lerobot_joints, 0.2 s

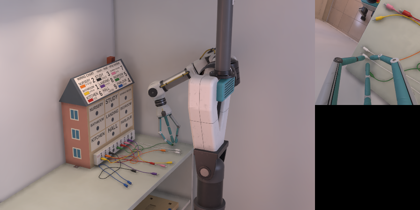R joints 82 71 -112 89 95 -78 19, 394 -551 54, -33 2 -94, 94 -4 -33, 19, tips 0 -16 200, 14 8 199, -13 8 199. Torso joints 521. Base. Camera -473 1439 1011, 41 -85 -33, -90 -43 -1
{"j1.pos": 81.7, "j2.pos": 71.3, "j3.pos": -111.7, "j4.pos": 89.0, "j5.pos": 94.7, "j6.pos": -78.5, "j7.pos": 18.8, "grip.pos": 11, "thumb_x.pos": 0.0, "thumb_y.pos": -16.2, "thumb_z.pos": 199.6, "index_x.pos": 13.8, "index_y.pos": 7.6, "index_z.pos": 199.4, "middle_x.pos": -13.4, "middle_y.pos": 8.4, "middle_z.pos": 199.2, "t1.pos": 520.8, "forward.pos": 0.0, "left.pos": 0.0, "turn_left.pos": 0.0}

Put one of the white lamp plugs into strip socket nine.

{"j1.pos": 80.8, "j2.pos": 71.1, "j3.pos": -111.9, "j4.pos": 88.2, "j5.pos": 94.7, "j6.pos": -77.8, "j7.pos": 18.6, "grip.pos": 11, "thumb_x.pos": 0.0, "thumb_y.pos": -16.9, "thumb_z.pos": 199.6, "index_x.pos": 14.5, "index_y.pos": 8.1, "index_z.pos": 199.4, "middle_x.pos": -13.3, "middle_y.pos": 8.4, "middle_z.pos": 199.3, "t1.pos": 520.9, "forward.pos": 0.2, "left.pos": -0.1, "turn_left.pos": 0.0}
